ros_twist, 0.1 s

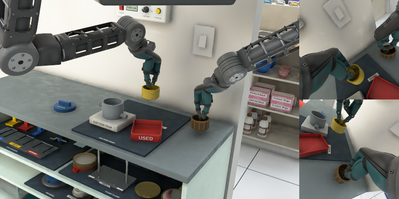R 188 -258 939, 1 0 -100, 100 9 1, 2, tips 15 35 124, 16 58 126, 6 45 63, -10 43 56. L 311 -114 1021, 0 1 -100, -57 82 0, 1, tips 15 -35 124, 16 -59 125, 7 -44 64, -10 -42 56. Base. Camera -750 298 1422, 86 -33 -38, -34 -94 4

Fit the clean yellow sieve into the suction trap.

right_twist: {linear: {x: 0.000, y: 0.000, z: 0.000}, angular: {x: 0.00, y: 0.00, z: 0.00}}
right_gripper: {position: 0.000}
right_thumb: {thumb_x: 0.000, thumb_y: 0.000, thumb_z: 0.000}
right_index: {index_x: 0.000, index_y: 0.000, index_z: 0.000}
right_middle: {middle_x: 0.000, middle_y: 0.000, middle_z: 0.000}
right_ring: {ring_x: 0.000, ring_y: 0.000, ring_z: 0.000}
left_twist: {linear: {x: 0.042, y: 0.204, z: -0.004}, angular: {x: 0.00, y: 0.00, z: 0.00}}
left_gripper: {position: 0.000}
left_thumb: {thumb_x: 0.000, thumb_y: 0.000, thumb_z: 0.000}
left_index: {index_x: 0.000, index_y: 0.000, index_z: 0.000}
left_middle: {middle_x: 0.001, middle_y: -0.011, middle_z: -0.003}
left_ring: {ring_x: 0.000, ring_y: 0.000, ring_z: 0.000}
cmd_vel: {linear: {x: 0.000, y: 0.000}, angular: {z: 0.00}}
